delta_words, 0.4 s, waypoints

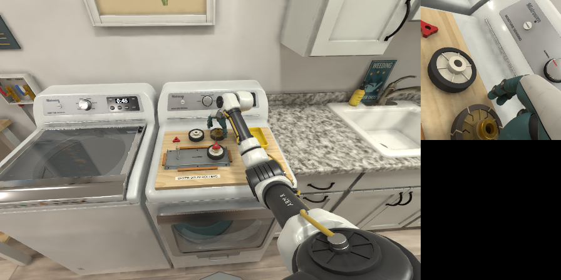R 34 516 678, 0 100 4, -68 -3 73, 87, tips 15 -4 125, 24 97 126, 6 98 125, -10 40 63, -21 39 58. Base. Head -33 40. Camera 1544, 0 65 76, 100 0 0

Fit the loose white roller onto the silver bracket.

R left 64 up 34 near 8 ccw 1 close 1t500500500i500500500m500500500r500500503l500500501 B500500500 E502499
